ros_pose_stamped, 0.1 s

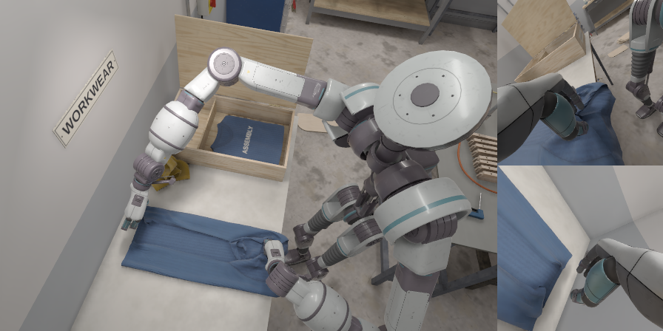R 859 -201 988, 35 -18 -92, 44 90 -1, 42, tips 22 27 154, 30 89 155, 6 89 155. L 367 84 908, 4 -7 -100, 18 98 -6, 31, tips 21 -32 153, 30 -84 155, 6 -84 154. Base. Camera 633 379 2146, -21 -51 -84, -96 29 6
right_pose: {position: {x: 0.8587, y: -0.2007, z: 0.9879}, orientation: {x: 0.219, y: 0.954, z: -0.051, w: 0.197}}
right_gripper: {position: 0.0422}
right_thumb: {thumb_x: 0.0216, thumb_y: 0.0266, thumb_z: 0.1535}
right_index: {index_x: 0.0299, index_y: 0.0892, index_z: 0.1548}
right_middle: {middle_x: 0.0056, middle_y: 0.0891, middle_z: 0.1550}
left_pose: {position: {x: 0.3672, y: 0.0840, z: 0.9084}, orientation: {x: 0.089, y: 0.995, z: -0.031, w: 0.023}}
left_gripper: {position: 0.0312}
left_thumb: {thumb_x: 0.0213, thumb_y: -0.0322, thumb_z: 0.1528}
left_index: {index_x: 0.0297, index_y: -0.0836, index_z: 0.1546}
left_middle: {middle_x: 0.0058, middle_y: -0.0839, middle_z: 0.1543}
base: {forward: 0.0000, left: 0.0000, turn_left: 0.000}

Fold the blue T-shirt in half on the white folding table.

right_pose: {position: {x: 0.8583, y: -0.2003, z: 0.9882}, orientation: {x: 0.219, y: 0.954, z: -0.051, w: 0.198}}
right_gripper: {position: 0.0424}
right_thumb: {thumb_x: 0.0218, thumb_y: 0.0263, thumb_z: 0.1535}
right_index: {index_x: 0.0298, index_y: 0.0886, index_z: 0.1548}
right_middle: {middle_x: 0.0057, middle_y: 0.0892, middle_z: 0.1550}
left_pose: {position: {x: 0.3868, y: 0.0873, z: 0.9182}, orientation: {x: 0.014, y: 0.999, z: -0.036, w: 0.026}}
left_gripper: {position: 0.0343}
left_thumb: {thumb_x: 0.0214, thumb_y: -0.0300, thumb_z: 0.1528}
left_index: {index_x: 0.0297, index_y: -0.0853, index_z: 0.1546}
left_middle: {middle_x: 0.0058, middle_y: -0.0843, middle_z: 0.1543}
base: {forward: 0.0000, left: 0.0001, turn_left: 0.000}
